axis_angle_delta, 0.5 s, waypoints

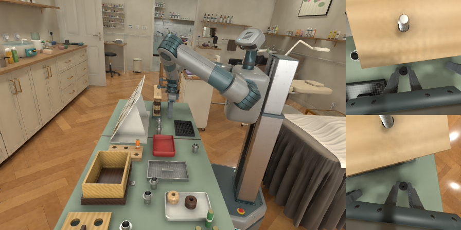R 518 -174 17, -1 0 -100, -14 -99 0, 28. L 484 0 18, 0 0 -100, 26 -97 0, 28. Base. Camera 276 1200 580, 14 -90 -42, -98 -19 9

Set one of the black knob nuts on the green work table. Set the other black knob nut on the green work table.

right position: 0.1 0.0 0.0; gripper: 4.5
left position: 0.0 0.0 -0.2; rotation: -0.27 -0.28 0.92 0.1; gripper: 4.5
base: 0.0 0.0 0.0
